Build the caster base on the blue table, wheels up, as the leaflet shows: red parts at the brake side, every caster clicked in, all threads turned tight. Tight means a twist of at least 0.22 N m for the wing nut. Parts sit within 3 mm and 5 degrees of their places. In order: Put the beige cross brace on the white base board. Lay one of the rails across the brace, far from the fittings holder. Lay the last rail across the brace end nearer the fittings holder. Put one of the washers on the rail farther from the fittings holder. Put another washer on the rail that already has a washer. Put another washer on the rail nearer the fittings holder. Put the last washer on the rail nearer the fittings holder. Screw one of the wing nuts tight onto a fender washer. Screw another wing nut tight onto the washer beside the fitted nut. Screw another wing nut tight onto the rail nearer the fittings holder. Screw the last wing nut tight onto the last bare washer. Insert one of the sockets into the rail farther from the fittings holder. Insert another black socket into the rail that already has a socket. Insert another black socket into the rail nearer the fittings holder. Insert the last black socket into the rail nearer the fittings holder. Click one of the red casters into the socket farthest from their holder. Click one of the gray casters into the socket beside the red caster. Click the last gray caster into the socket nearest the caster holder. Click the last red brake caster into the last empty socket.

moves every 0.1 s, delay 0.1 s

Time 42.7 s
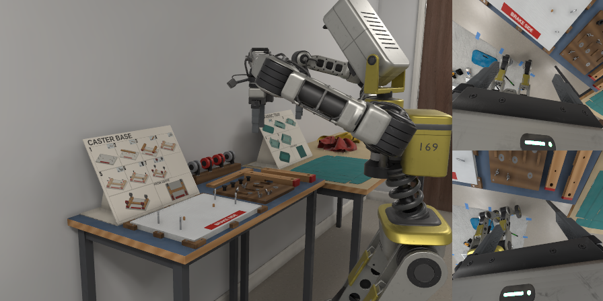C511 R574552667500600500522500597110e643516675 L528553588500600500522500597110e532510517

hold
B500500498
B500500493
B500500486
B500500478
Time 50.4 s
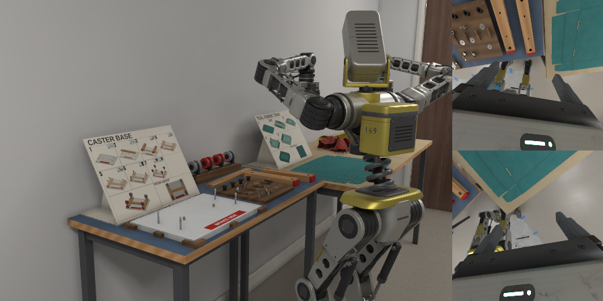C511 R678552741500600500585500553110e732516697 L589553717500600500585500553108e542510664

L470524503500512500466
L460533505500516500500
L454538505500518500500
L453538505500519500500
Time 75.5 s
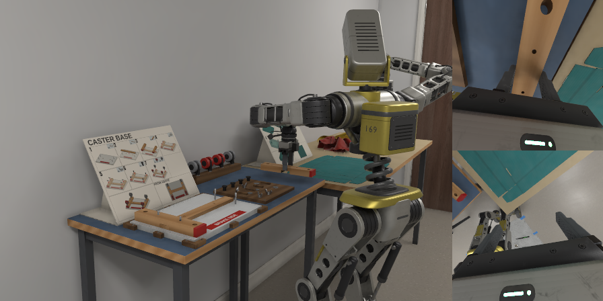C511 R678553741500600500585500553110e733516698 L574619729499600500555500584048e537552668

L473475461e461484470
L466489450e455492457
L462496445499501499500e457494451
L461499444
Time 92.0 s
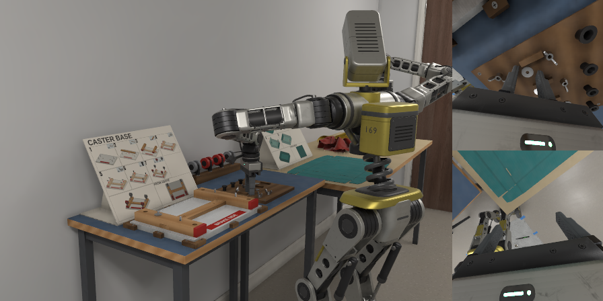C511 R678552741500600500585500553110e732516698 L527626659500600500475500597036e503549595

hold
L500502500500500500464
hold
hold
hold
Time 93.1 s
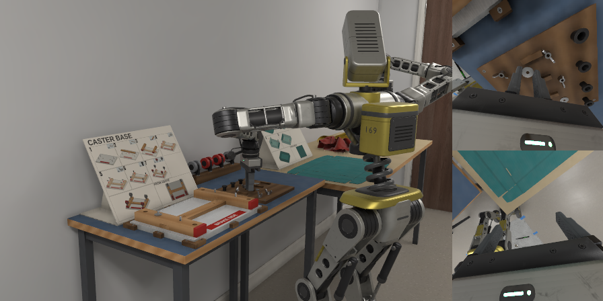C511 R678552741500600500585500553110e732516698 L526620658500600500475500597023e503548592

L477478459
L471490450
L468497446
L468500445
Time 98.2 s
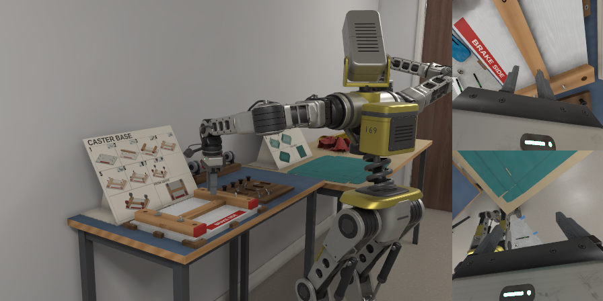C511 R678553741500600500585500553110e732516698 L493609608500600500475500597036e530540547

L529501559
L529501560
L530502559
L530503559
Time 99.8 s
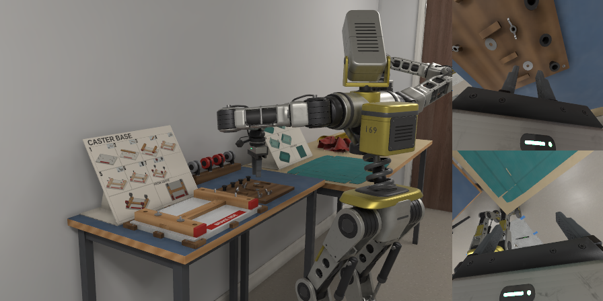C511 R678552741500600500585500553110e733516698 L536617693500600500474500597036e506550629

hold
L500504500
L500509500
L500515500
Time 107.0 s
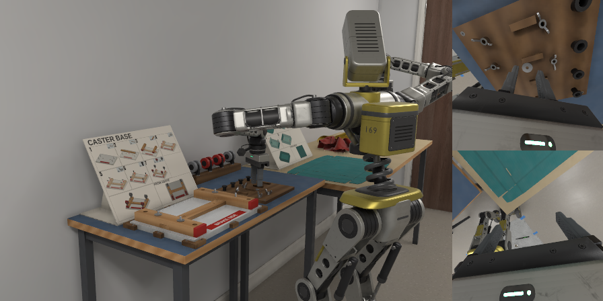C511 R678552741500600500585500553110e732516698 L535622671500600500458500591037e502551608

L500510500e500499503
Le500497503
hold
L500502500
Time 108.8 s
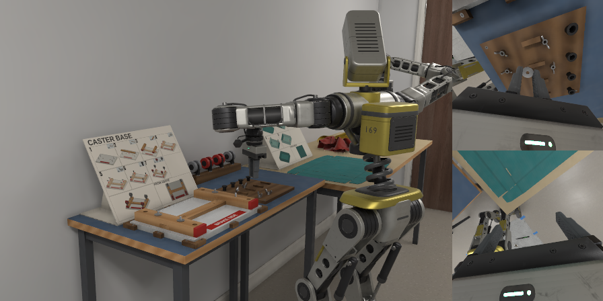C511 R678553741500600500585500553110e732516698 L530610661500600501458499591022e503545594

L474500446
L475500446
L476500448
L477500453e532495457
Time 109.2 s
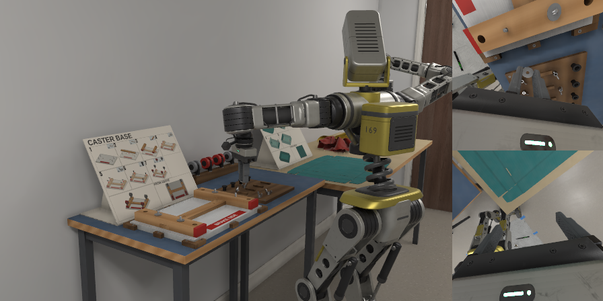C511 R678552741500600500585500553110e732516698 L520609641500600501458500591022e513542566

L482500464e526498470
L488500476
L494500488
hold
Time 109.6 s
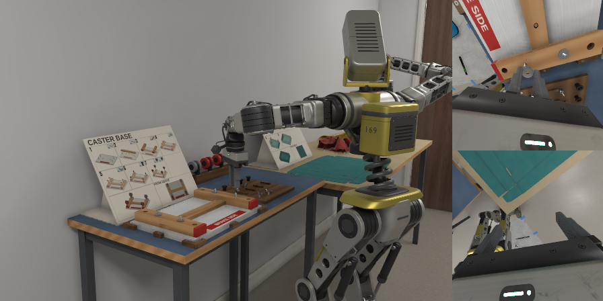C511 R678552741500600500585500553110e732516698 L511609622500600501458500591022e524540552

hold
hold
hold
L504510501
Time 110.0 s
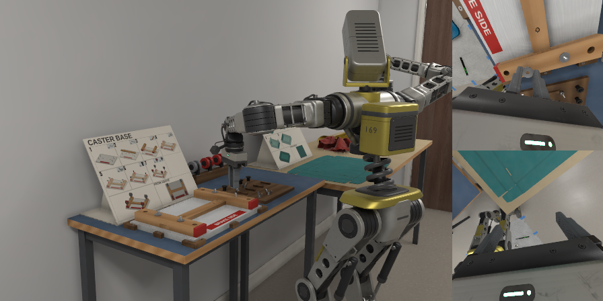C511 R678552741500600500585500553110e733516698 L510609621500600500458500591022e525540551

L506518502
L504516502
L502511501
L500509500
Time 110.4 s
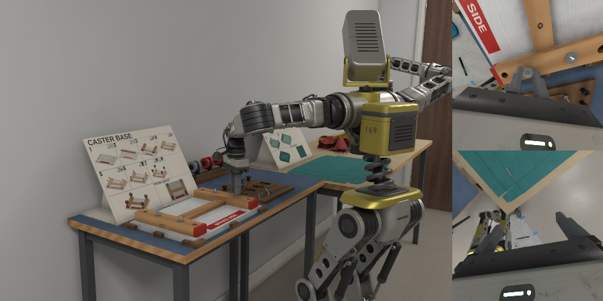C511 R678552741500600500585500553110e732516698 L512615622500600500458500591022e524540553

L500509500
L500506500
hold
hold
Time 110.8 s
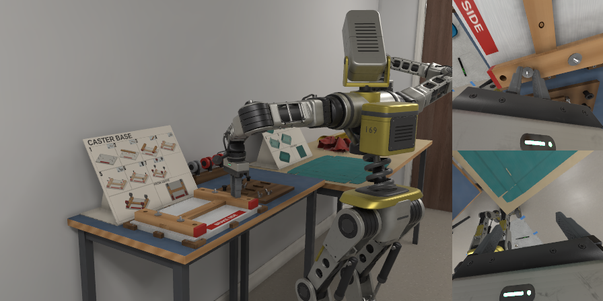C511 R678552741500600500585500553110e732516698 L512618622500600500458500591022e523540554

L500501500500500500511
hold
hold
hold
L500496500
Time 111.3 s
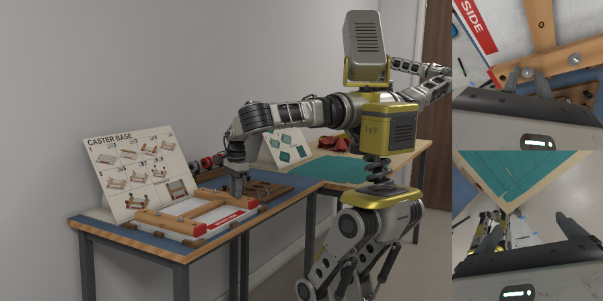C511 R678552741500600500585500553110e732516698 L512618622500600500458500591033e523540554

L500488500
L502481503500503500500
L506480508500507500500
L512485517500515500500
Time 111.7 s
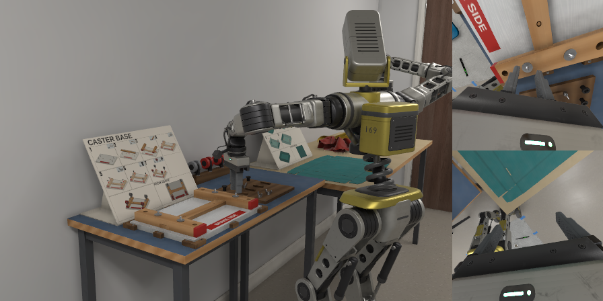C511 R678552741500600500585500553110e732516698 L512613622500600500460500591033e523540553

L519493526500524500500
L525498533499531500500
L528500538499534500500
L530502539500536500500
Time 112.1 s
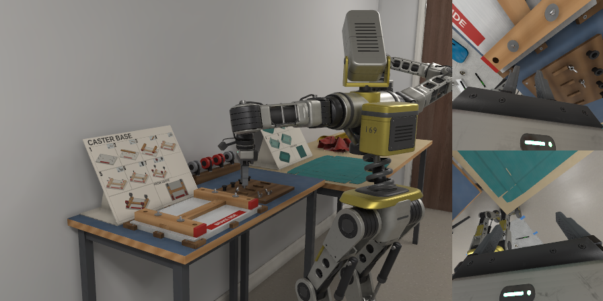C511 R678552741500600500585500553110e732516698 L522609634500600499498501600033e516541561

L533506537501536500500
L534510533500535500500e479509552
L535514530500534500500e483507553
L530514525501529500500
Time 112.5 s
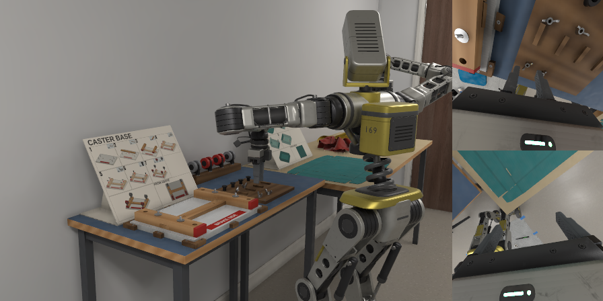C511 R678552741500600500585500553110e732516698 L536612649499600499549501587033e505545583

L523512517501521499500
L515508509500512499500
hold
L501501500
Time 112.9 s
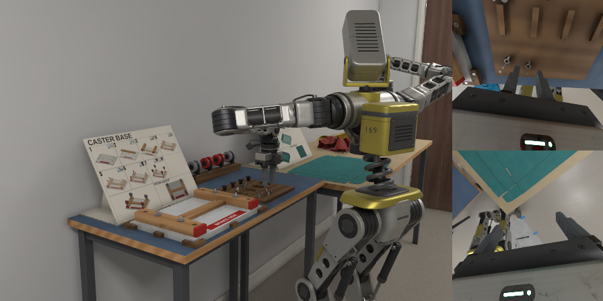C511 R678552741500600500585500553110e732516698 L545617656500600500571500571033e502548599

hold
L500500500
L500503500500499500496
L500510501500498500500
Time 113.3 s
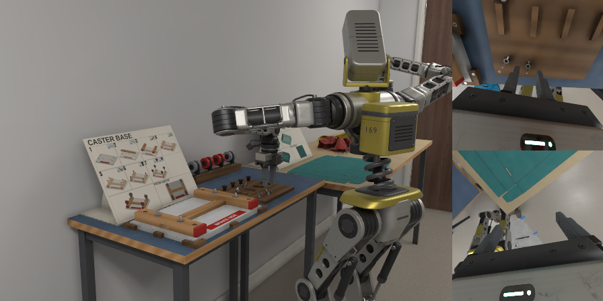C511 R678552741500600500585500553110e732516698 L545617656500600500571500571032e502548599

L500516501500496500500
L500518500500496500500
L500515500501497500500
L500511500
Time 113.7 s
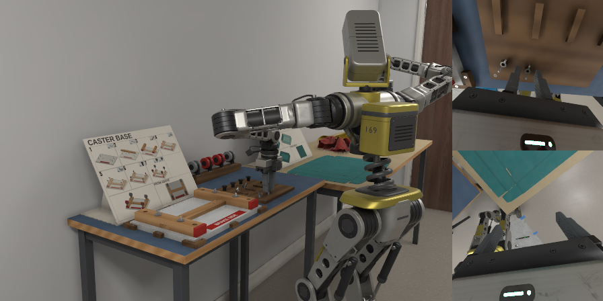C511 R678552741500600500585500553110e733516698 L545624656500600500567500574029e503551600

L500507500500499500500
hold
hold
hold
L500500500500500500472
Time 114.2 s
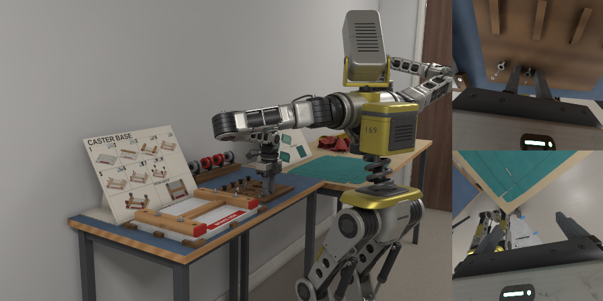C511 R678552741500600500585500553110e733516698 L545626656500600500566500575029e503552600

hold
hold
hold
L500496500
L500490500
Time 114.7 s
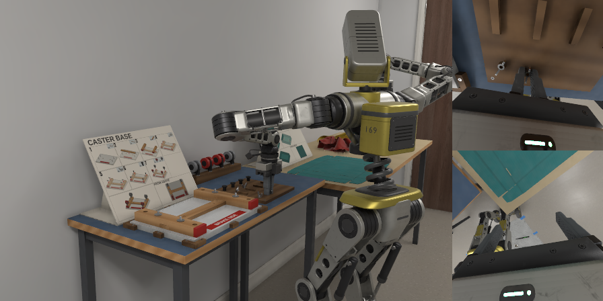C511 R678552741500600500585500553110e733516698 L545626656500600500566500575014e503552600

L496478497
L491463493
L480461483500499500500
L466474470500498500500
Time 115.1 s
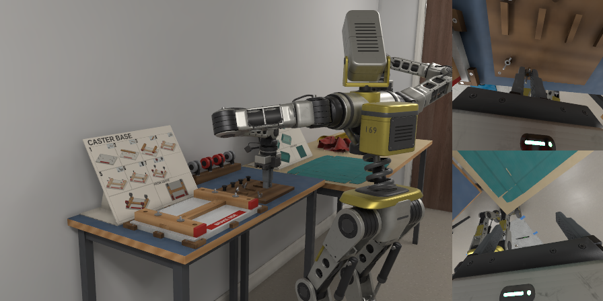C511 R678553741500600500585500553110e733516698 L544619655500600500566500575014e503548596

L456488461499498500500
L451496456499498500500
L449499455499497500500
L448500455500497500500e532494452
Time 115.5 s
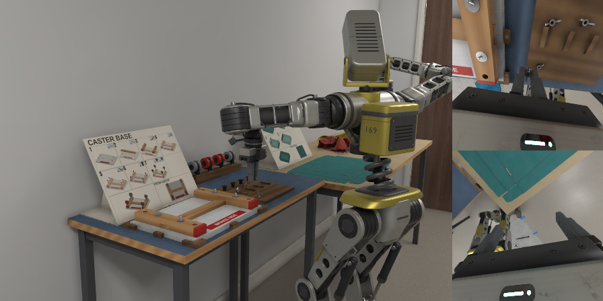C511 R678552741500600500585500553110e733516698 L526609640500600500564500577014e511542570

L448500455500497500500e530498463
L448500455500497501500e526499472
L448500455499498501500e520498481
L448500455499498501500e514499487
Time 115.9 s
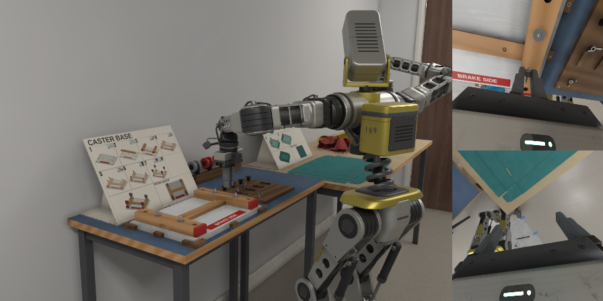C511 R678552741500600500585500553110e732516698 L503609620500600501560499580014e524541552

L448500455499497501500e508500493
L448500455500497500500e502501498
L448500455500498500500
L448500456499498501500
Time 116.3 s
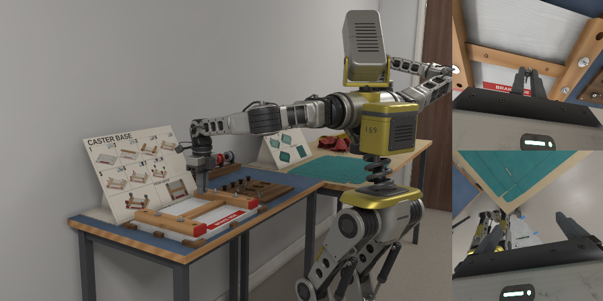C511 R678552741500600500585500553110e733516698 L480609601501600501557499582014e528540549

L448500457499497501500
L449500458
L456501464499498501500
L468501474
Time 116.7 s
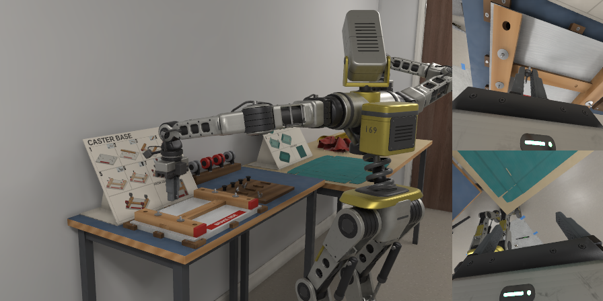C511 R678552741500600500585500553110e733516698 L458609582501600501554499584014e523541554

L481500486
L492500495
hold
L499500501500500500500
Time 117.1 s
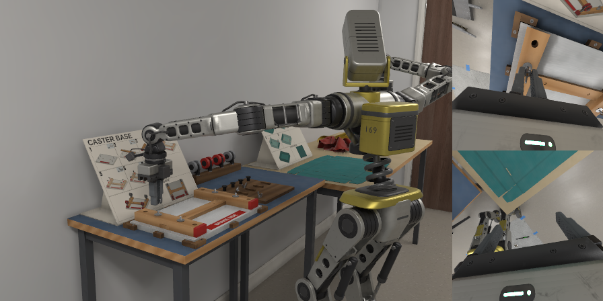C511 R678552741500600500585500553110e733516698 L449609574500600500553500585014e518541559

hold
L500500501
hold
L501501500
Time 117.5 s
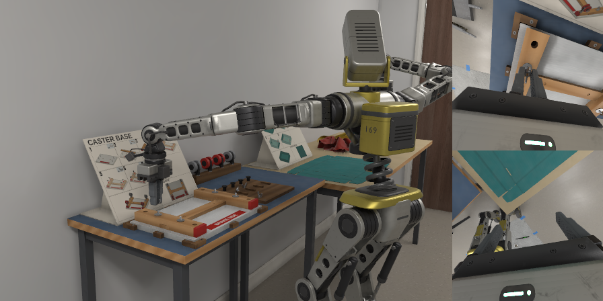C511 R678552741500600500585500553110e733516698 L449609574500600500553500585014e518541559

L503509499
L505518497
L503519498500504500500
L501514500500509500500
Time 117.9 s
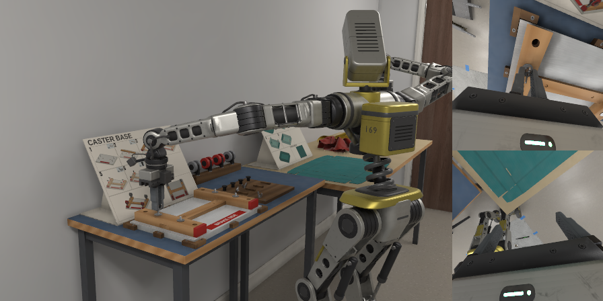C511 R678552741500600500585500553110e733516698 L450614573500600500553500585014e518541559

L500507500500519500500
L500503501500531500500
L500503501500543500500e501503500
L500503501500552500500
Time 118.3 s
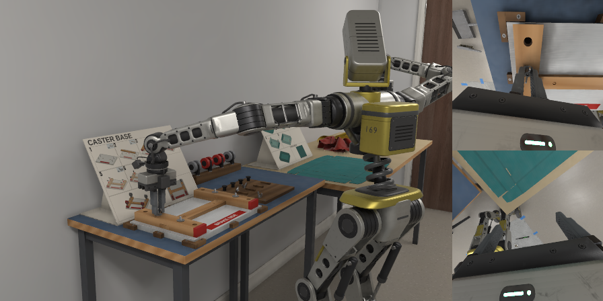C511 R678553741500600500585500553110e733516698 L450616573500600500579500561014e518541559

L500503501500556500500
L500503501500557500500
L500503501500557500500
L500503501500557500500
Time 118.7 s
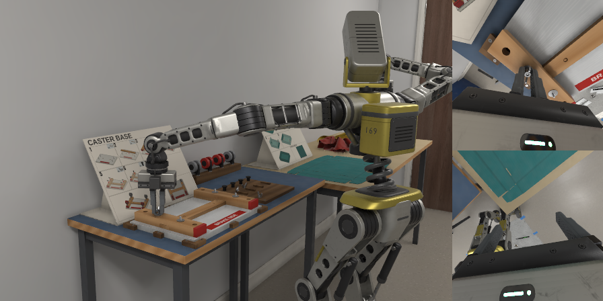C511 R678553741500600500585500553110e732516698 L450616573500600500599500484014e518542559

L500503501500554499500
L500503501500549499500
Re501500500 L501503501500538500500e501504499
L501503501500525500500
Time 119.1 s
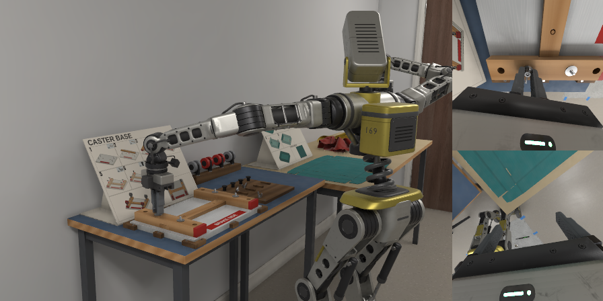C511 R678553741500600500585500553110e732517698 L450616573500600500562500421014e518542559

L501503501500513500500
hold
hold
hold
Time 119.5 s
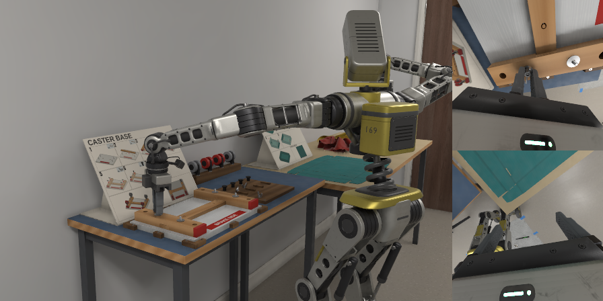C511 R678553741500600500585500553110e732516698 L450616573499600500548500412014e518543559

L500501500500500500500
hold
hold
hold
L500500500
hold
hold
hold
L500500500500500500531
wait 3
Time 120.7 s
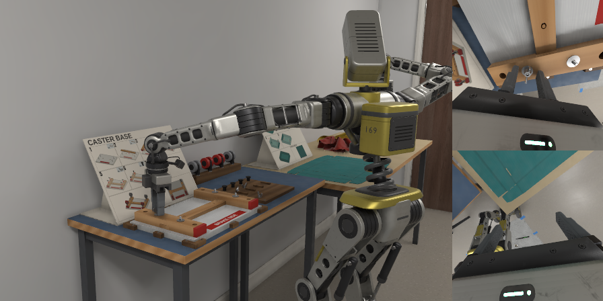C511 R678552741500600500585500553110e732516698 L450616573499600500548500412045e519543558

L503500500500499500500
L513497501500495499500
L523495499500492499500
L525497489500490500500
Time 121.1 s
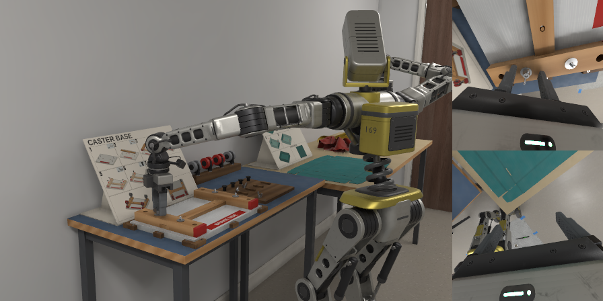C511 R678552741500600500585500553110e732516698 L452616573500600500550500414045e520542556

L519499481500490500500
L504500481501490499500
L492500482500489499500
L485500485500489500500
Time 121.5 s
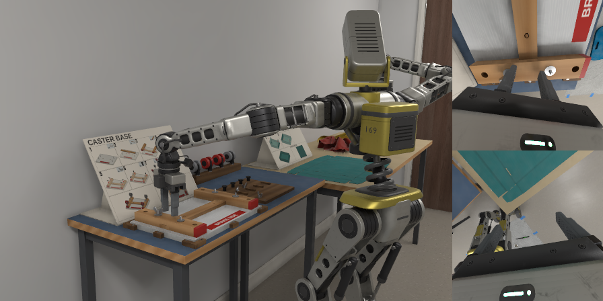C511 R678552741500600500585500553110e732516698 L460615568500600500561500421045e527541550

L483501488500489500500
L480501503500490500500
L481500517499490500500
L493500524500490501500
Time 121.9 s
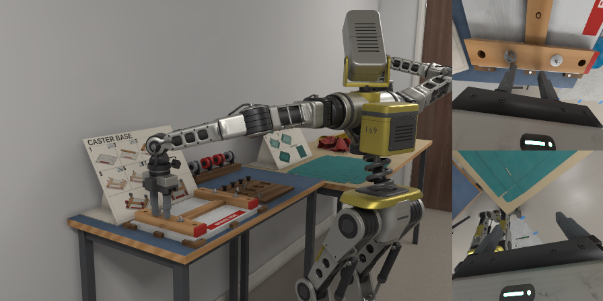C511 R678552741500600500585500553110e732516698 L454615563501600501573500432044e521542555

L506500524500490501500
L514500522500490500500
L517500520500490500500
L522500507500490500500e515500484
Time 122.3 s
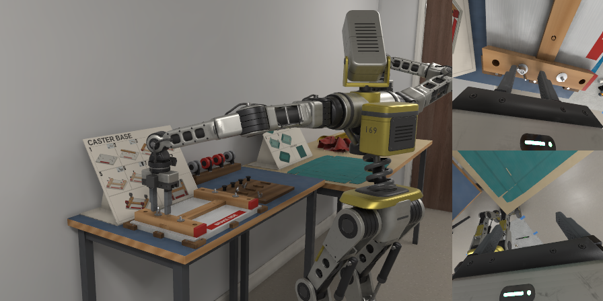C511 R678552740500600500585500553110e732516698 L453615573500600500584500445045e521542556

L524500492501490500500e520500480
L514500483501490500500e514500486
L501500480500490499500e503500496
L493501480500490499500e498501502
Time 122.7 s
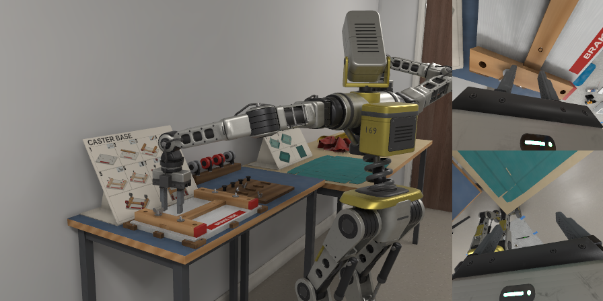C511 R678552741500600500585500553110e732516698 L461615572499600500591501458045e527541549

L489501481499490500500e495501504
L481500492499489500500e486502514
L476500507500490500500
L484500518500490500500
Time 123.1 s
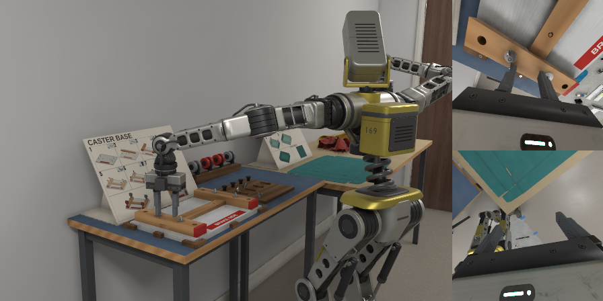C511 R678552740500600500585500553110e732517698 L456615566501600500596500473044e525542552

L496500524500490501500
L502500528500490501500
L506500527500490501500
L517500518501490500500
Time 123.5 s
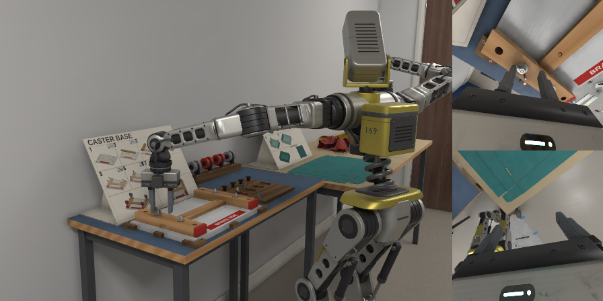C511 R678552740500600500585500553110e732517698 L453615574500600500599500488045e520542556

L525500504501490500500
L520500491501490500500
L509500483500490499500
L503500478500490499500
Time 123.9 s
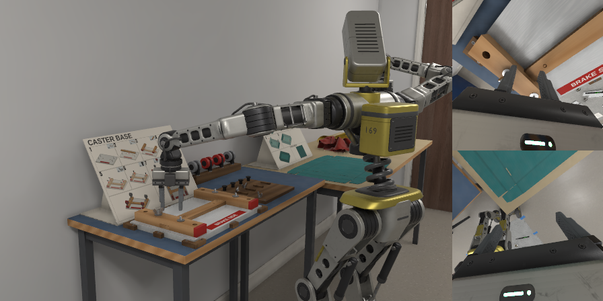C511 R678552741500600500585500553110e732517698 L461615577499600500600501503045e525541551

L498500478500489500500e504503495
L486500483500489500500
L476500495500490500500
L478500509499490500500
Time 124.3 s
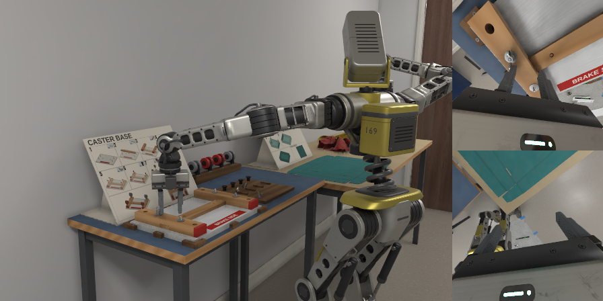C511 R678552740500600500585500553110e732517698 L459615569500600501598500519044e526542551

L485500519499490500500
L490500525500490500500
L494500527501490501500
L508500524500490501500
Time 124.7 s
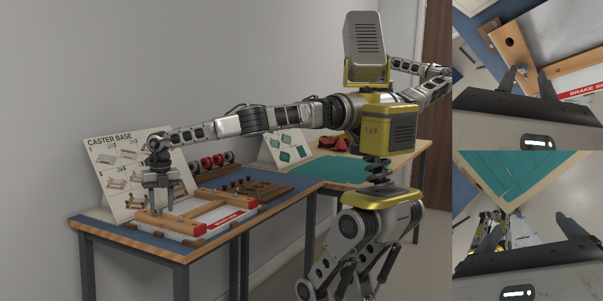C511 R678552741500600500585500553110e732517698 L452615575501600500594499534045e519542558

L521500515500490500500
L521500501501490500500
L516500489500490500500
L512501481500490500500
